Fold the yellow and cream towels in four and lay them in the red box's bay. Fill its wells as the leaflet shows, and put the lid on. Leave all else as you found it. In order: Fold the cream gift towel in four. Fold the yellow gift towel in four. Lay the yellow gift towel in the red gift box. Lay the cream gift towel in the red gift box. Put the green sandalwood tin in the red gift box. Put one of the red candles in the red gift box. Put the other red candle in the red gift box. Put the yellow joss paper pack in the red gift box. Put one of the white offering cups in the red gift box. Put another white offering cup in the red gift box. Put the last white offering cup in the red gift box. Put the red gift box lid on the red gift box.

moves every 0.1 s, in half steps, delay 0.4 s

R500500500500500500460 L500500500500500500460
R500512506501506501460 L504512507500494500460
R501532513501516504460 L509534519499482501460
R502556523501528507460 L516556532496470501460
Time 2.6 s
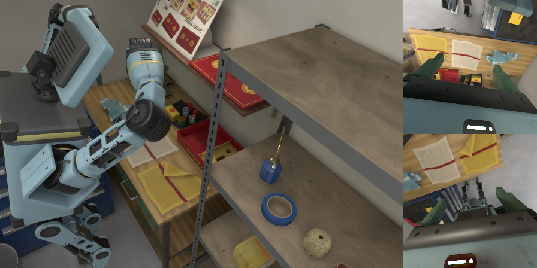C544 R463679476500600499547499412110e479638402 L411678510501600500452500588109e364643569

R502574531503536509465 L523572542496462501467
R502582534504540510500e515526516 L526582547496456501500e482542525
R503586535504542510500e514526517 L527586549497454500500e481542524
R502586534503544511500e514530520 L524586549497454500500e484548524
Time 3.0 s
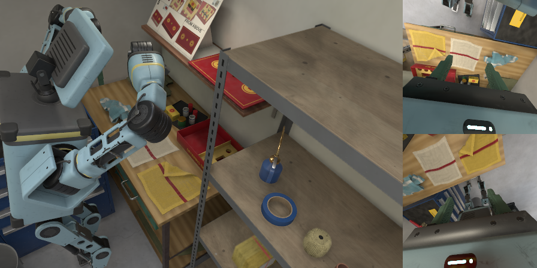C544 R463688479496600501533502406070e481641403 L413687515500600498438501579051e363647572

R503588535503544511500e515534522 L525586550496454501500e487548521
R505588537504542510500e515536522 L527588549496454501500e488544519
R503588535504542510500e513538523 L527588549496454501500e490544518
R503584535504544510500e511534523 L527584549497454500500e490544512
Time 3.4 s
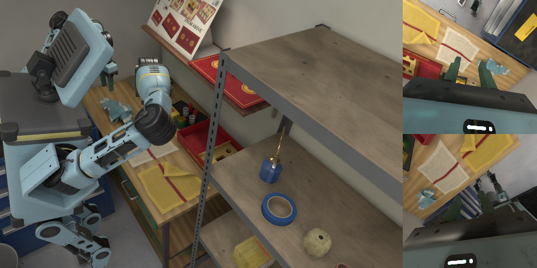C544 R464704486490599504505505400039e484647407 L418703525500600496417503556040e360657577

R505586534504544510500e509536524 L527586549497452500500e494540511
R505586537504542510500e508538526 L528586550496452501500e497536508
R505586537504542510500e506540527 L528586550496454501500e501534507
R506588536504544510500e505542528 L528588550497454500500e504534507
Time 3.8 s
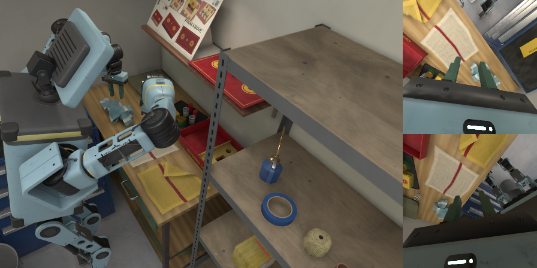C544 R464726495484598512467506406039e487655413 L425725537501600492402503519040e358667581

R506586536504544510500e505542528 L528588550497454500500e508532503
R503586535504542510500e501542530 L528586548496454498500
R505584534504542510500 L527584546496456498500
R505582531504536507500 L523582542496462501500
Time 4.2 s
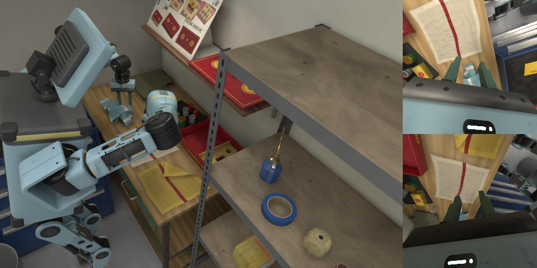C544 R465745503481596520438504422039e488664419 L431745548503599490401502483040e359675582

R505580526503528506500 L519580534497468500500
R502570514501518504500 L514570520500480500500
R501554504501508501500 L504554507500492500500
R503532500 L500532500
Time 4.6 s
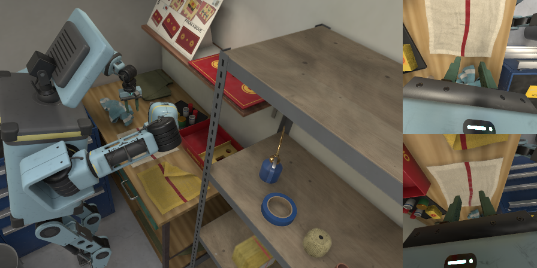C544 R466762509482595527419501441039e488675426 L435762557506599488410500456040e362682583

hold
hold
hold
hold
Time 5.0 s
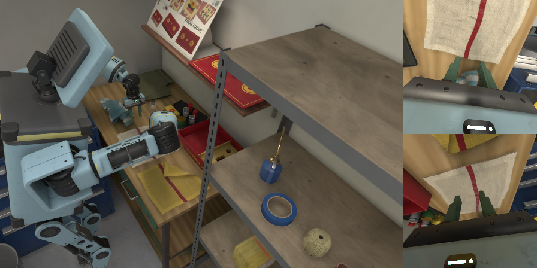C544 R466774511482594529414500448039e488682430 L437774560507599488415500448040e365687583

R496518498 L503518500e510500499
R494538497 L504540499e520508498
R493558496 L506560500
R495566494 L506568500
R494564497503502500500 L504564502
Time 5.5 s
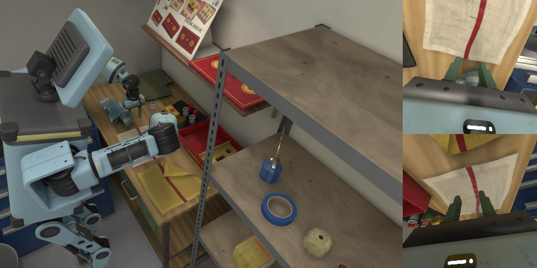C544 R466774511482594529415500448039e487683430 L437774560507599488415500448040e366687583

R497554497e491532511 L503554500
R499542499500500500500e491526511 L500544500
R500534500 L500534500
R500522500 L499520501500502500500
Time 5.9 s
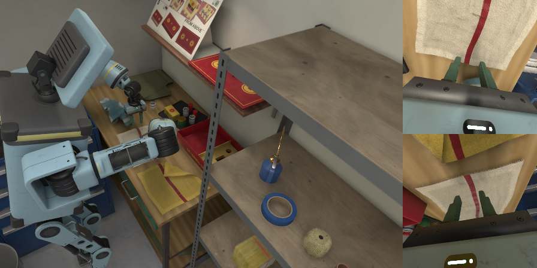C544 R465787510482594529415500448039e487692432 L438788560507599488414500448040e372693582

hold
hold
hold
hold
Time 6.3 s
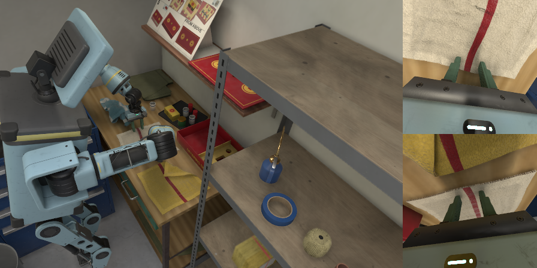C544 R464796510482594529414500448039e485697434 L438797560507599488414500448040e374696581

R500502500 L500502500
R499504501 L501504499
R499506501 L501506499
R499506501
R499506501
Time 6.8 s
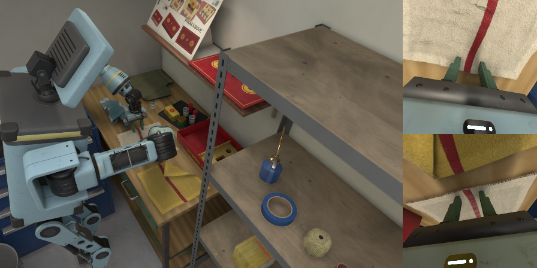C544 R464796510482594530414500448039e485697434 L438797560507599488414500449040e374696581

R499506501 L500506500
hold
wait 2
R499504501500500500490 L500504500500500500490
R500504500500500500490 L500504500500500500490
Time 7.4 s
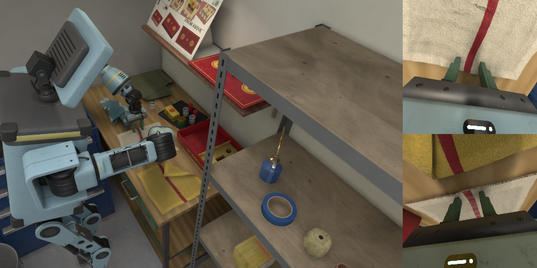C544 R464797510482594530414500448039e485697434 L438797560507599488414500449040e375697581

R500504500500500500490 L500506500500500500490
R500506500500500500490 L500504500500500500490
R500506500500500500490 L499504499500500500490
R500504500500500500490 L499506499500500500490
R500504500499500499492 L500506500499500501493
R500506500499500499494 L500506500499500501494
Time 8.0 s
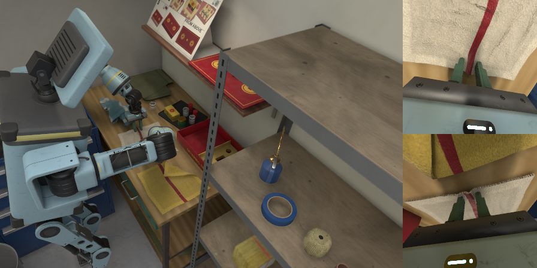C544 R464797510482594530414500449020e485697434 L438797560507599489414500449021e375696581

hold
hold
hold
hold
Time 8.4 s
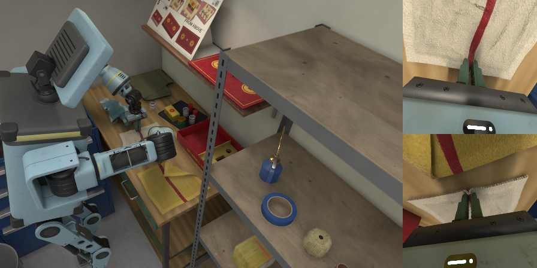C544 R464797510483594530414500448005e485697434 L438797559507599488414500449005e375697581

R503506500500500500490 L500504500499500499490
hold
L500506500
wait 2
R500500500 L500502500
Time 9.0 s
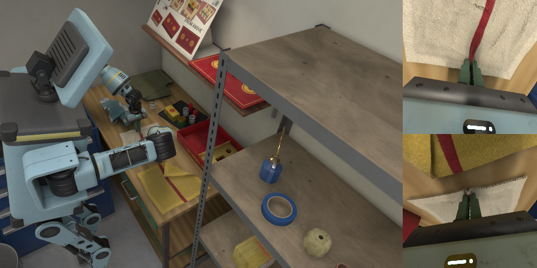C544 R464797510483594530414501448004e485697434 L438797559507599488414500449004e374697581

R500494500 L500494500
R500482500 L500480500
R500464500 L500464500
R494442497 L494444497
R486428491 L486428491
R481420488 L481420488
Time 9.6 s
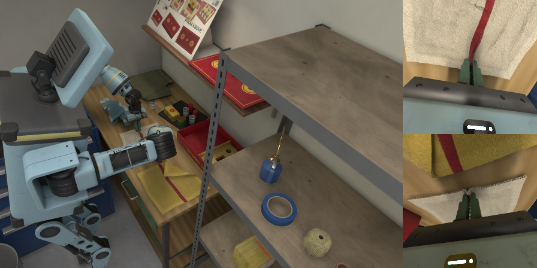C544 R464795510483594530414500448004e485695434 L438795559507599488414500449004e373696582

R474418487 L475420485e460464505
R471418486500500503500 L474420484
R478424488 L478424485
R501452501 L501452499
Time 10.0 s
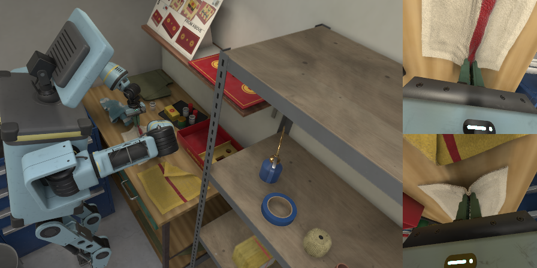C544 R462782509483594530414501449004e487683431 L436782558508599488414500449004e366689583

R526484516 L528484515
R545516527 L545516527
R554534531e501544513 L553534533
R553544530 L551544531
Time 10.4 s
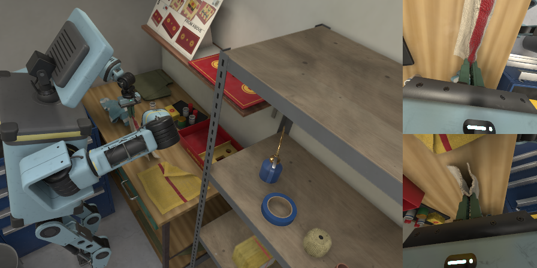C544 R458765507483594530414501449004e487672427 L432765555508599488414501449004e359684584

R547548527 L549546528
R542552524 L545550527
R543550525 L543550525e550520489
R543550525 L540550525
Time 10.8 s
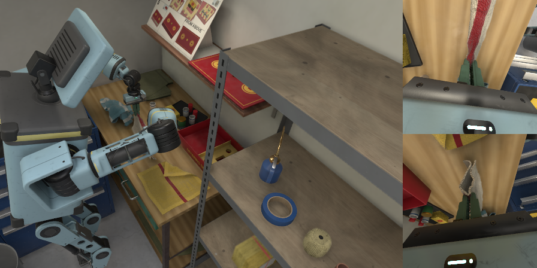C544 R467769513482594530414500448004e487681429 L442769561507599487414499449004e369686583

R542552524 L540550525
R543550525500500497500 L543550525
R540550525 L542550524
R535542519 L533544521
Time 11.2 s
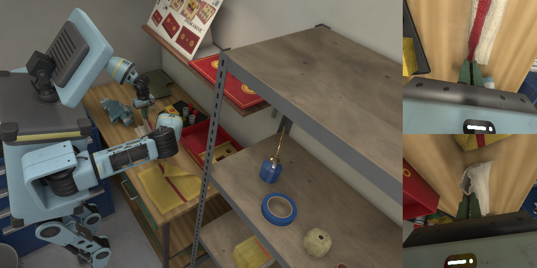C544 R477780518482594530414499448004e486695434 L451780567507599487414500449004e381691580

R528532515 L526532516
R515518508 L514518509
hold
hold
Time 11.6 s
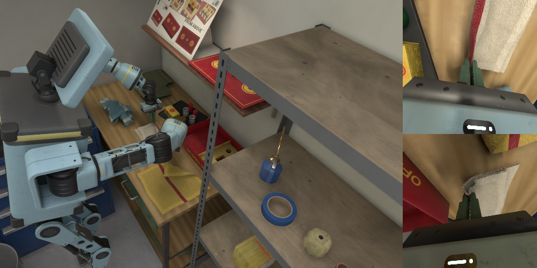C544 R487792524482594530414500448004e479708440 L461792573507599487414499449004e390699576

R500500500
R500500500500500500522 L500502500500500500522
hold
L500500500
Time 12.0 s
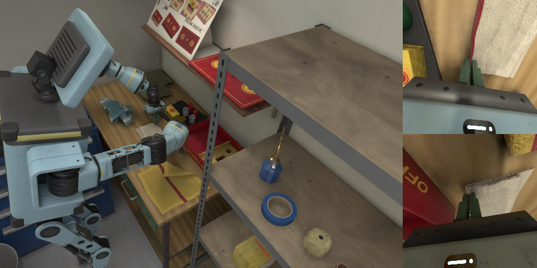C544 R488794525482594530414500448004e477710442 L463794574507599488414500449004e392701574

hold
hold
R501484501 L501484501
R506460503 L506460503
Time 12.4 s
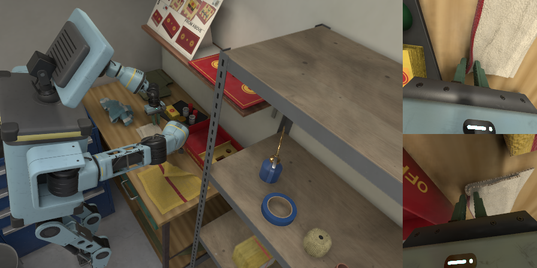C544 R488794525483594530414500448026e477710442 L463794574507599488414500449026e392702574

R510430499 L510430499
R512414492497500500514 L510412490500500500514
R517422465490500495500 L512422464499498499500e494452505
R520446431485498492500 L516446427494498497500e504464499
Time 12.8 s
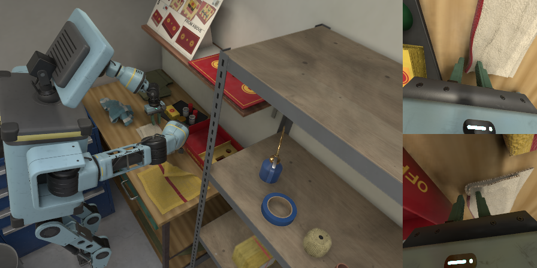C544 R489790526483594530414501448026e478707441 L463790575507599488414500449026e392699575

R524470406482498490500 L516470403492498497500e511478495
R524482397481498488500e530436447 L519480394493498496500
R523490396478498488500 L516488394493498496500
R523488399478498488500 L516490394493496496500
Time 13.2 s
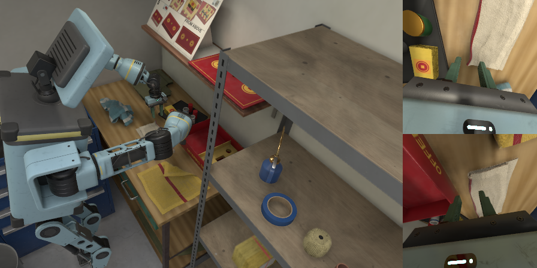C544 R493774518486596524415500448040e485693434 L466774566509599486415500448040e390690576

R523490396478498488500 L516490394493496496500
R524490395479498487500e517468445 L517488393490498495500
R524490397479498487500e517480440 L516488394490498495500
R524490397478496488500e516490438 L513490394493498496500
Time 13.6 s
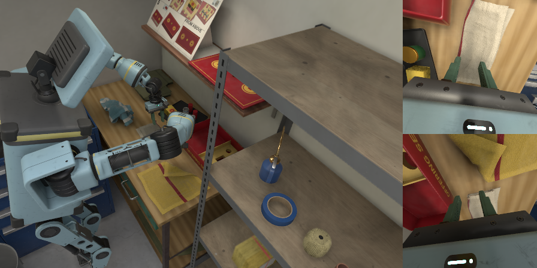C544 R497771498494599511415501447040e491680422 L469771546512598482415501447040e395687574

R524488397478496488500e513490438 L514488396493498496500
R523488399481498488500e512496437 L516490394493498496500
R521502406481498488500e510512441 L516502403493498496500
R519516416482500490500e508520451 L512514414493498496500
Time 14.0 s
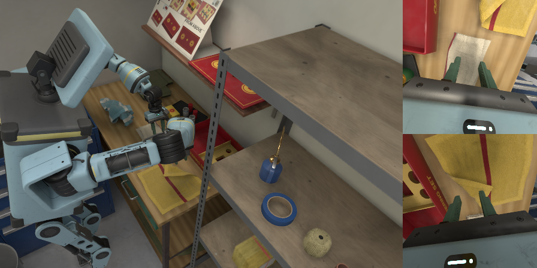C544 R503769472505600493417501445040e495675409 L474769519516596476417500445040e403686569

R511530445489500494500e506522475 L509530445
R505540479494500497500 L502540479
R501528499 L501528499
hold
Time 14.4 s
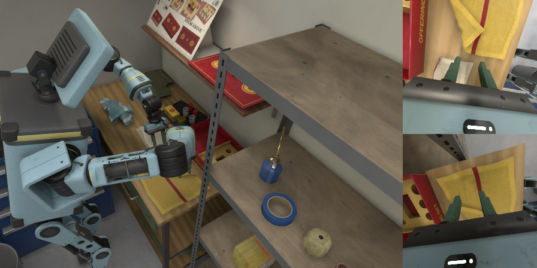C544 R508769451515597479417500444040e497677396 L477769498520594472418500443040e413687561

L499502501
hold
R500502500 L500502500500500500497
R503516497e502518496 L500516500
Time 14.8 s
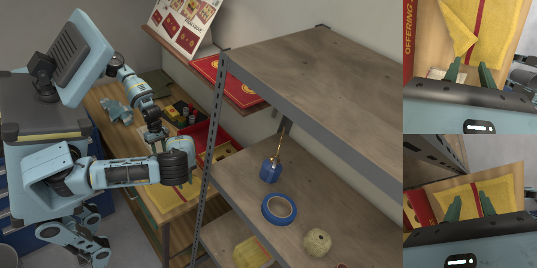C544 R509774449516596477417500444040e498680396 L477774495520594471418500443040e415690559

R504538493500502500500e503540492 L499534499499502499500
R505558487e503550494 L497554497499504499500
R506572486500504500500 L496568496499504501500
R506568492 L499566496
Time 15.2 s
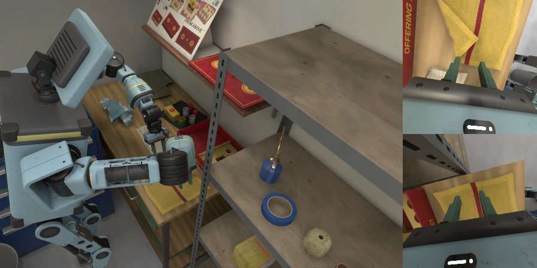C544 R509775449516596477417500444040e498681395 L477776495520594471418500443037e415691558

R503558497 L499556499500502500500
R500540500 L501538501
R499528499 L506526503
R500516500 L511516506
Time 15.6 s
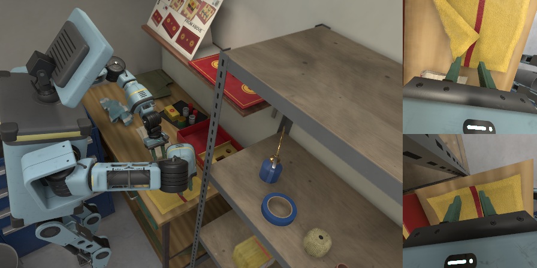C544 R510788446515596477416500446040e498692396 L477788494519593470416499445037e416700556

R500508500 L513508507
L508502506
hold
L501502501
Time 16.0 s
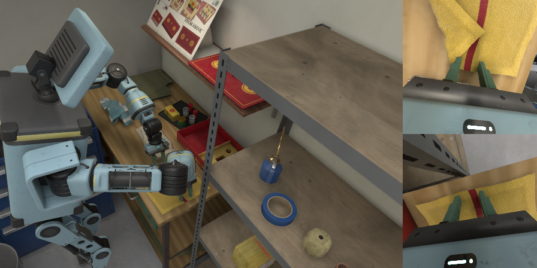C544 R510796446515596477416500446040e498696397 L478796495519593470416500446037e417705554

hold
hold
R500502500
R500504500 L500502500
R501504499 L501504499
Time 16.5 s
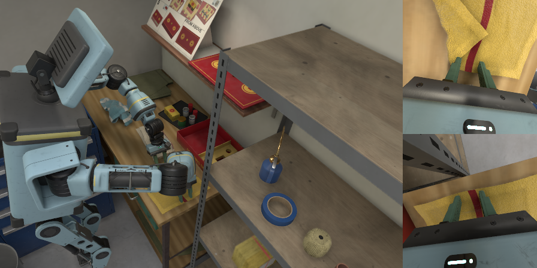C544 R510797446515596477416500446040e498697397 L479796496519593470416500446037e417705554

R501504499
L501504499
hold
R501506499
hold
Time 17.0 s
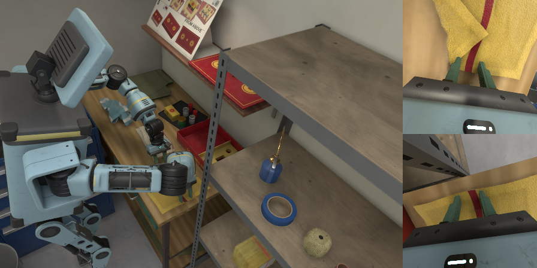C544 R510797446515596477416500446040e498697397 L479796496519593470416500446037e417705554

R501504499500500500490 L501506499500500500490
R501504499500500500490 L501506499500500500490
R501504499500500500490 L500504500500500500490
R501504499500500500490 L499504499500500500490
R501504499500500500490 L500506500500500500490
R501504499499500501490 L500506500500500500491
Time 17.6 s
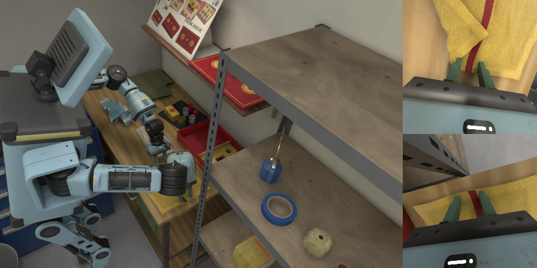C544 R510797446515596477416500446030e498697397 L479796496520593470416500446027e417706554

R501506499499500501492 L500506500500500500494
R500506500500500500494
hold
hold
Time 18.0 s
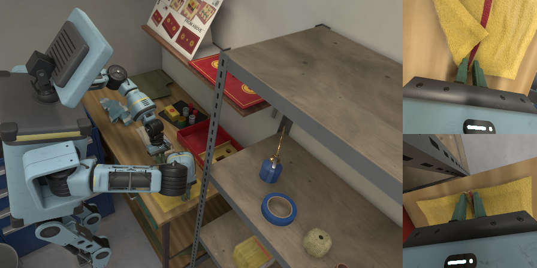C544 R510797446515596477416500446011e498697397 L479796496520593470416500446009e417706554

hold
R500504500 L500504503500500500490
R501504499500500500490
L501506501
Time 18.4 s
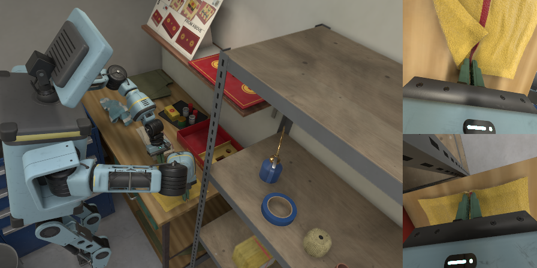C544 R510797446515596477416500446005e498697397 L479796495520593469416500445005e417706554

hold
hold
R500500500 L501502501
R500496500 L501496501
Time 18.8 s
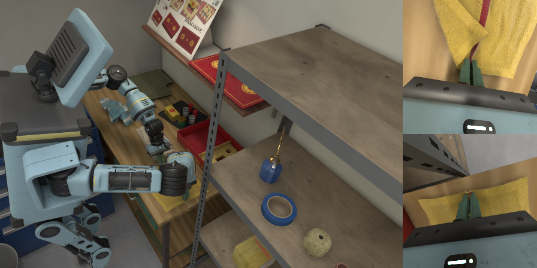C544 R510797446515596477416500446004e498697397 L479796495520593469416500445004e417706554

R501486499 L501486501
R500472500 L500474500
R500454503 L500454503
R501440504 L501438504
R504430510 L505430509
R507426513 L507428513
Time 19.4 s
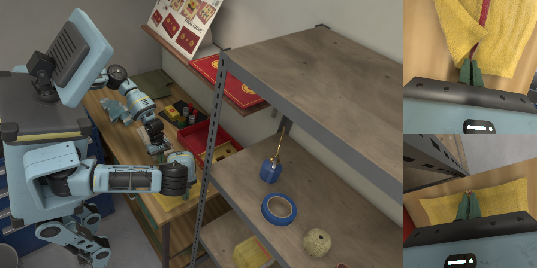C544 R510794446515596477416500446004e498695396 L479793496520593469416500445003e417704555

R508424517 L508424514
R508424517 L509424516
R508426517e496458501 L508426514e493456507
R507430516e496460504 L510430513
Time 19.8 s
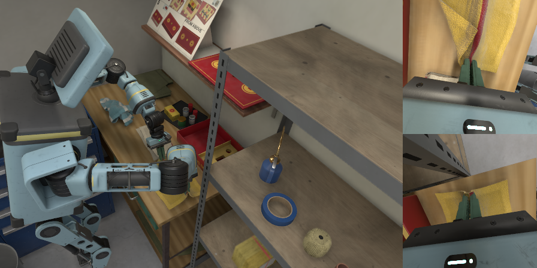C544 R511781447515596477416500446004e498687394 L480780497520593470416500445003e415695559

R505444511e496468504 L508444512
R505462509 L504462507
R504478507 L503478503
hold
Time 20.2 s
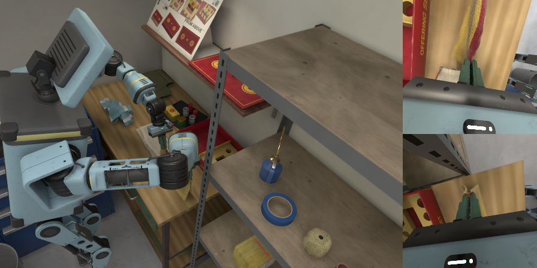C544 R513762452515596477416500446004e497678394 L482762501520593470416500445003e412686561

hold
hold
hold
hold
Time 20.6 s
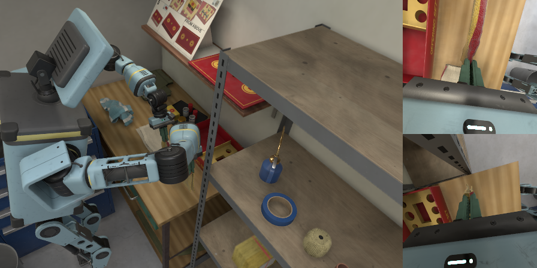C544 R514757453515596477416500446004e497675394 L483756502520593469416500445003e412683561

hold
hold
R486514491 L486514491
R471528481 L471528484
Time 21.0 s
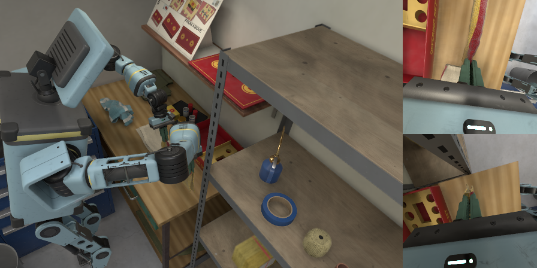C544 R514757453515596477416500446004e497675394 L483756502520593469416500445003e412683561

R460538472501500501500 L458536476
R456542470 L454540472
R453546470 L454544472
R455546473 L455546473
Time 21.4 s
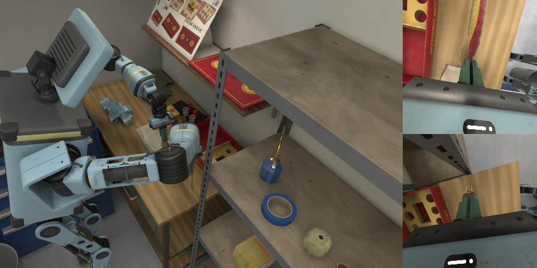C544 R512759452515596476416500446004e497676393 L481758500520593469416500445003e411684562

R460546475 L457546475
R460548475 L460546475
R461546476 L461546476e506518495
R463546475 L461546476
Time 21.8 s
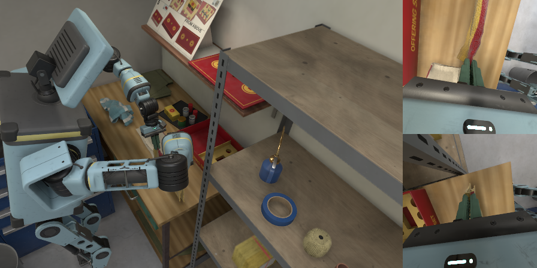C544 R501769445515596477416500446004e498680389 L470769494520593470416500445003e411687563

R463546475 L461546476
R461548476e502544487 L461546476
R464546476e499548487 L461546476
R464544476 L464546476
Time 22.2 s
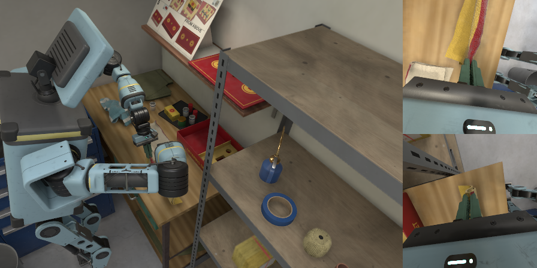C544 R492779439514596477416500446004e498685387 L461779488520593469416500445003e412692562

R471536481 L471536481
R475532485 L476530487
R487516493 L487516493
hold
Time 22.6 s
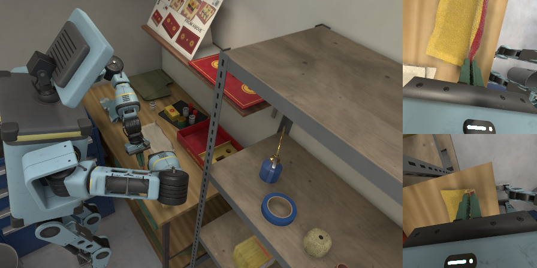C544 R485788434514596477416500446004e498694385 L454788484520593469416500446003e412700560

hold
hold
R496504496 L489502494
R492508494e499516493 L481506488
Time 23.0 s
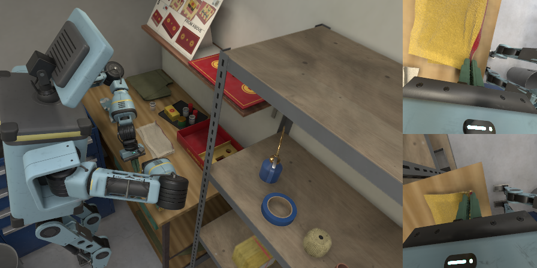C544 R481793432514596477416500446004e498697385 L450793481520593469416500445003e412705560

R489508494e497522489 L476508487
R492506494e497520489 L481506488
R496504496e497510494 L487502493
Re499506499
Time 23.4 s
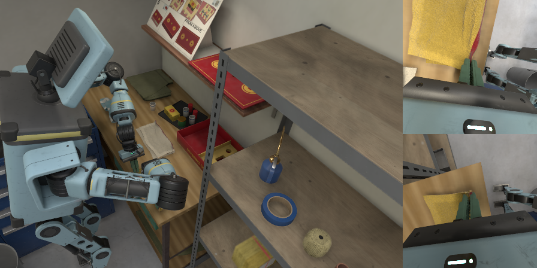C544 R480794431514596477416500446004e498698384 L448794480520593469416500446003e412706560

L500500500
hold
R500500500500500500522 L500500500501500501522
hold
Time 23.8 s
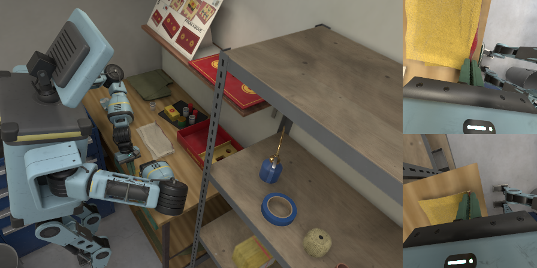C544 R479795430514596477416500446004e497701382 L445794478520593469416500445003e411708560

hold
hold
hold
R500486500 L500486500
R499464499 L499464499e503470506
